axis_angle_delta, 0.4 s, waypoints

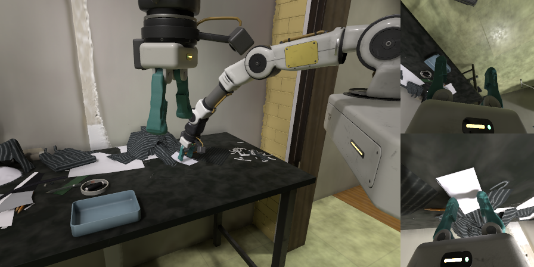R 603 -403 24, 32 -15 -93, 43 90 0, 35. L 401 153 330, 0 0 -100, 0 100 0, 72. Camera 270 434 405, 29 -91 -30, -95 -31 2

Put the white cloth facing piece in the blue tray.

right position: 0.0 0.0 -0.9
left rotation: -0.56 -0.83 0.01 0.1
